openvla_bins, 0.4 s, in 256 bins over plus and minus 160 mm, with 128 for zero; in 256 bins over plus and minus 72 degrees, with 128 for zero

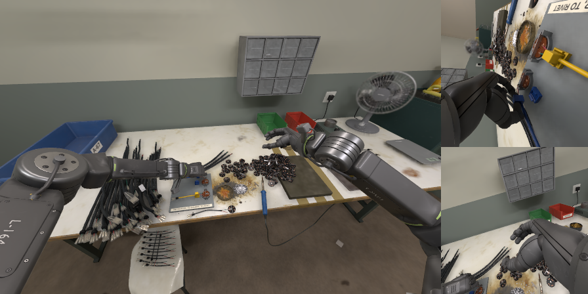R 157 -19 495, -76 23 61, 38 -61 69, 39, tips 13 14 104, 20 65 105, 5 66 105, -8 34 56, -17 33 50. L -107 135 719, -8 29 95, -98 13 -12, 4, tips 15 -26 91, 17 -48 92, 6 -37 53, -8 -35 48, -18 -34 43. Base. Head -8 38. Camera 587, 0 -79 -62

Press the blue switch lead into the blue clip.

128 128 128 128 128 128 125 128 128 128 128 128 128 128 128 128 128 128 128 128 128 128 125 138 122 127 129 126 0 128 127 128 128 129 127 128 127 127 128 127 127 128 127 127 128 128 128 128 128
